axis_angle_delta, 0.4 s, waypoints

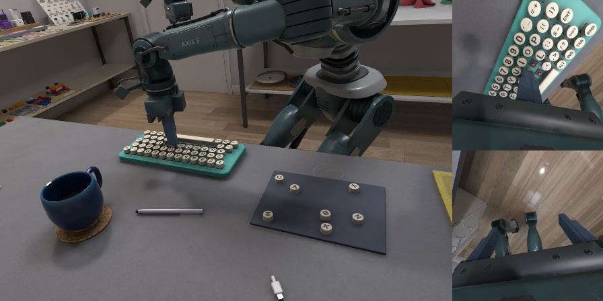R 383 -166 185, 0 0 -100, 0 -100 0, 110. L 535 153 44, 0 -1 -100, -51 -86 1, 0. Base. Camera 647 794 385, -30 -80 -52, -91 41 -10

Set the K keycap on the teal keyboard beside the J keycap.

right position: 0.0 0.0 0.1; rotation: 0.11 -0.92 0.38 0.1
left position: -0.1 0.2 0.4; rotation: 0.20 0.22 0.95 0.3; gripper: 0.0
base: 0.0 0.0 0.0
